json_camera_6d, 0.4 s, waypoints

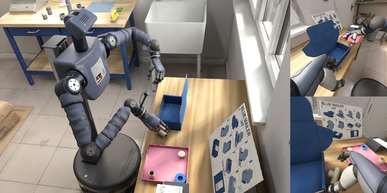R 86 161 1489, 42 43 80, 67 44 -59, 86, tips 15 -4 124, 24 97 126, 6 97 126, -10 40 66, -22 39 60. L 43 -101 1671, -37 85 38, -65 -52 55, 32, tips 15 -23 124, 21 -70 125, 4 -71 126, -12 -71 122, -27 -73 109. Base. Camera 1961, -9 -75 -65
{"right": {"position": [0.086, 0.161, 1.489], "rotation": [0.607, -0.788, 0.100, 0.673, 0.443, -0.592], "gripper": 0.086, "thumb": [0.015, -0.004, 0.124], "index": [0.024, 0.097, 0.126], "middle": [0.006, 0.097, 0.126], "ring": [-0.010, 0.040, 0.066], "little": [-0.022, 0.039, 0.060]}, "left": {"position": [0.043, -0.101, 1.671], "rotation": [-0.663, 0.046, -0.747, -0.653, -0.523, 0.547], "gripper": 0.032, "thumb": [0.015, -0.023, 0.124], "index": [0.021, -0.070, 0.125], "middle": [0.004, -0.071, 0.126], "ring": [-0.012, -0.071, 0.122], "little": [-0.027, -0.073, 0.109]}, "base": [0.000, 0.000, 0.000]}

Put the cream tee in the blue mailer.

{"right": {"position": [0.092, 0.203, 1.525], "rotation": [0.606, -0.789, 0.103, 0.675, 0.441, -0.592], "gripper": 0.086, "thumb": [0.015, -0.004, 0.124], "index": [0.024, 0.097, 0.125], "middle": [0.006, 0.098, 0.126], "ring": [-0.010, 0.040, 0.066], "little": [-0.022, 0.039, 0.060]}, "left": {"position": [0.043, -0.101, 1.671], "rotation": [-0.663, 0.046, -0.747, -0.653, -0.523, 0.547], "gripper": 0.032, "thumb": [0.015, -0.024, 0.124], "index": [0.021, -0.070, 0.125], "middle": [0.004, -0.071, 0.125], "ring": [-0.012, -0.071, 0.122], "little": [-0.027, -0.072, 0.109]}, "base": [0.000, 0.000, 0.000]}
